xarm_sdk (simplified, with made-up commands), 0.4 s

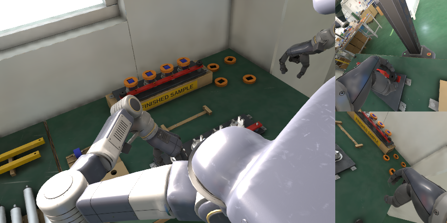R 423 -401 153, -1 1 -100, 97 24 0, 40, tips 14 19 124, 23 74 126, 7 74 126, -10 40 66, -21 39 60. L 377 170 63, 0 0 -100, 72 69 0, 33, tips 15 -23 124, 24 -71 125, 6 -71 125, -10 -41 60, -22 -40 55. Base. Camera -83 385 760, 66 -33 -68, -51 -86 -8
right.set_servo_cartesian([422.7, -400.7, 153.1, -179.7, -0.5, 104.0])
right.set_gripper_position(351)
right.move_thumb(14.4, 19.4, 124.4)
right.move_index(23.4, 73.8, 125.6)
right.move_middle(6.7, 74.2, 125.6)
right.move_ring(-9.7, 40.0, 66.2)
right.move_little(-21.0, 39.4, 59.8)
left.set_servo_cartesian([376.6, 169.6, 63.1, -179.9, 0.0, 133.8])
left.set_gripper_position(290)
left.move_thumb(14.9, -23.0, 124.3)
left.move_index(23.7, -70.5, 124.9)
left.move_middle(6.0, -70.9, 125.2)
left.move_ring(-10.2, -41.3, 60.5)
left.move_little(-21.8, -40.2, 54.8)
base.move(0.0, 0.0, 0.0)

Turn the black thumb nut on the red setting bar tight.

right.set_gripper_position(349)
right.move_thumb(14.5, 19.3, 124.4)
right.move_middle(6.8, 74.5, 125.2)
right.move_ring(-9.7, 39.9, 66.1)
right.move_little(-21.7, 39.5, 59.4)
left.set_servo_cartesian([372.6, 152.8, 61.9, -179.9, 0.1, 133.9])
left.set_gripper_position(296)
left.move_thumb(15.0, -22.6, 124.3)
left.move_index(23.6, -70.4, 124.9)
left.move_middle(6.0, -70.7, 125.2)
left.move_ring(-10.1, -40.9, 63.6)
left.move_little(-20.8, -38.2, 57.8)
base.move(0.1, 0.0, 0.0)
